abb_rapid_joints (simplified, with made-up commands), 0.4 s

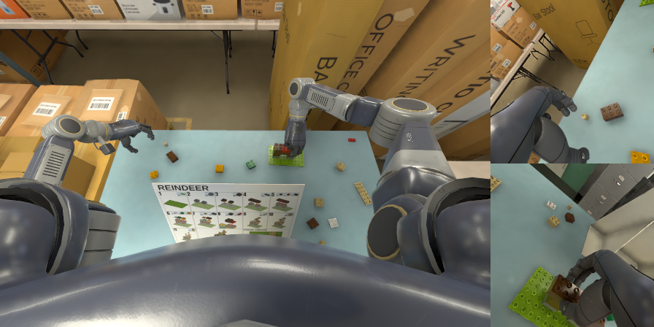R joints 24 69 -103 49 100 -99 -152, 449 -203 863, -1 -1 -100, -100 3 1, 25, tips 15 25 124, 23 66 125, 6 65 125, -11 43 56, -22 42 51. L joints 91 56 -89 84 83 -61 -49, 443 400 913, 0 0 -100, -82 57 0, 60, tips 15 -9 124, 24 -84 126, 6 -84 125, -10 -40 66, -22 -39 59. Torso joints 671. Base. Head 0 66. Camera 92 2 1509, 41 0 -91, 0 -100 0
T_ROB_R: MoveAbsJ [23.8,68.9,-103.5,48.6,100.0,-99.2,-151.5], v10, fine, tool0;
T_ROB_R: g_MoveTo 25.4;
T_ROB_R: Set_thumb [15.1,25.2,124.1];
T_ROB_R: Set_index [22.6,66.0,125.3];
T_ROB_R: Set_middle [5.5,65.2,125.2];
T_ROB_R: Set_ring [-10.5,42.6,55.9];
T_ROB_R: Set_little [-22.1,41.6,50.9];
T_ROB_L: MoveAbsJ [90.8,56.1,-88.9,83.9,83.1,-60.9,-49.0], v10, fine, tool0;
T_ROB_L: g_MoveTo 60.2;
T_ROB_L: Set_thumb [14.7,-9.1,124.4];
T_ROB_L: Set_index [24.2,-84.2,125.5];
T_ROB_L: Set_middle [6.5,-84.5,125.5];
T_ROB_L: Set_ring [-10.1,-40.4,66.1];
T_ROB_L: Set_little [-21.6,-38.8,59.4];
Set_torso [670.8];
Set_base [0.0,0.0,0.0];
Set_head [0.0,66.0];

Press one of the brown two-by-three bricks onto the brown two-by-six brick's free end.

T_ROB_R: MoveAbsJ [23.1,68.3,-104.2,47.3,100.2,-98.3,-152.2], v20, fine, tool0;
T_ROB_R: g_MoveTo 10.7;
T_ROB_R: Set_thumb [18.2,57.2,112.1];
T_ROB_R: Set_index [21.0,49.3,120.0];
T_ROB_R: Set_middle [5.2,47.8,117.5];
T_ROB_R: Set_ring [-10.8,42.8,55.7];
T_ROB_R: Set_little [-21.6,41.6,50.8];
T_ROB_L: MoveAbsJ [90.5,56.3,-88.9,83.8,83.1,-60.9,-48.8], v10, fine, tool0;
T_ROB_L: Set_thumb [14.7,-9.4,124.4];
T_ROB_L: Set_index [24.2,-83.7,125.5];
T_ROB_L: Set_middle [6.4,-84.3,125.4];
T_ROB_L: Set_ring [-10.1,-40.5,65.5];
T_ROB_L: Set_little [-21.4,-38.8,59.5];
Set_torso [669.9];
Set_base [0.1,0.0,0.0];
